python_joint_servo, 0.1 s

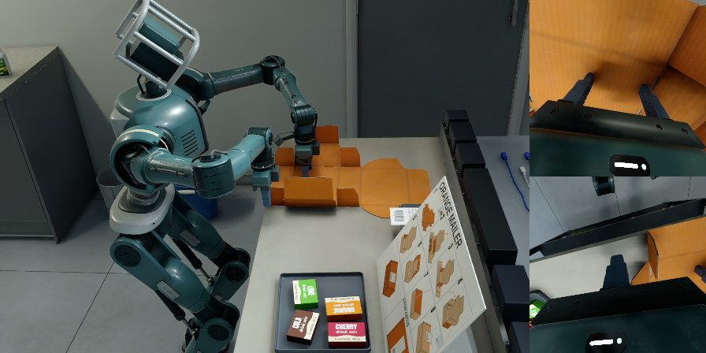R joints 108 40 -108 125 -83 77 -95, 347 -123 61, 2 0 -100, 3 100 0, 0. L joints 92 31 -99 101 90 -82 68, 448 100 15, 1 0 -100, 3 100 0, 80. Torso joints 343. Base. Camera 596 -1465 1001, -15 83 -53, 99 13 -9
right.servo_j([1.887, 0.690, -1.877, 2.190, -1.443, 1.347, -1.664])
right.gripper.move(0.000)
left.servo_j([1.602, 0.541, -1.726, 1.758, 1.564, -1.425, 1.187])
left.gripper.move(0.080)
torso.move(0.343)
base.move(0.000, 0.000, 0.000)

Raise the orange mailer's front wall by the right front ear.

right.servo_j([1.865, 0.573, -1.874, 2.245, -1.466, 1.307, -1.493])
right.gripper.move(0.001)
left.servo_j([1.569, 0.538, -1.744, 1.744, 1.542, -1.391, 1.179])
torso.move(0.342)
